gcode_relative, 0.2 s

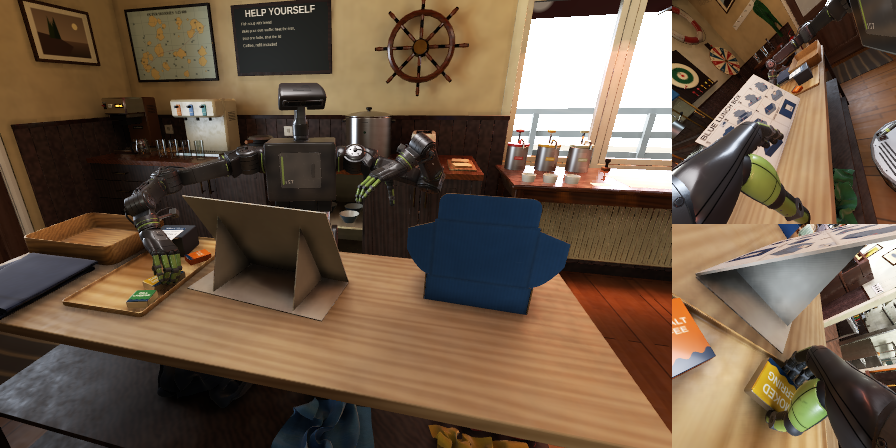R 579 -356 25, 22 -13 -97, 48 88 -1, 54, tips 16 12 124, 21 80 125, 4 80 125, -12 79 121, -28 90 109. L 393 270 190, 5 -20 -98, -24 95 -20, 96, tips 15 12 123, 21 -106 124, 4 -107 125, -13 -107 121, -28 -104 102. Base. Camera 1452 149 518, -93 -1 -36, 0 100 -1

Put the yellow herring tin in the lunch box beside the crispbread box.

T1 G91 G1 X0.8 Y-0.3 Z22.5 A0.0 B0.0 C0.0 S39.2
